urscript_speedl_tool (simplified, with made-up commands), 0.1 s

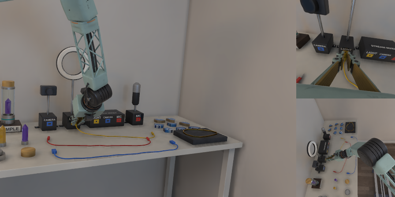R -324 391 1461, -41 56 72, 87 0 49, 10. Base. Camera 447, 1 17 99, 100 -8 0

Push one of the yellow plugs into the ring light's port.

speedl(in_tool([0.023, -0.011, 0.030, 0.00, 0.00, 0.00]), a=5)
rq_move(254)
set_base([0.000, 0.000, 0.00])
